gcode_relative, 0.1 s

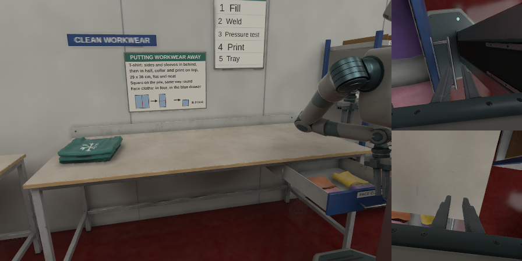R 526 -226 917, 0 1 -100, 0 -100 -1, 29. L 53 -3 736, -20 0 -98, -98 -1 20, 23. Base. Camera -725 997 1285, 95 -19 -24, -20 -98 -2

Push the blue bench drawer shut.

T2 G91 G1 X0.2 Y0.4 Z-5.4 A0.0 B-2.0 C0.1 S22.9
